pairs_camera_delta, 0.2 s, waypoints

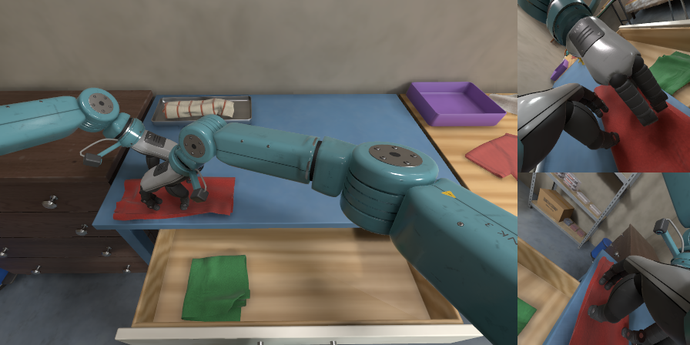R -202 73 551, -4 66 75, -100 -7 1, 44, tips 15 17 124, 21 76 125, 4 76 125. L -204 14 604, 3 66 75, -100 7 -2, 44, tips 15 -18 124, 21 -76 126, 4 -76 125. Base. Head 0 49. Camera 1269, 0 -66 -75

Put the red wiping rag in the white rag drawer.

R: position x=+0 y=+6 z=+7 rotation rx=-0.2 ry=+0.2 rz=+0.5 grip=-1 thumb thumb_x=+0 thumb_y=+0 thumb_z=+0 index index_x=+0 index_y=+0 index_z=+0 middle middle_x=+0 middle_y=+0 middle_z=+0 | L: position x=+0 y=+6 z=+7 rotation rx=-0.1 ry=+0.2 rz=-0.1 grip=-1 thumb thumb_x=+0 thumb_y=+0 thumb_z=+0 index index_x=+0 index_y=+1 index_z=+0 middle middle_x=+0 middle_y=+0 middle_z=+0 | base forward=+0 left=+1 turn_left=+0.0
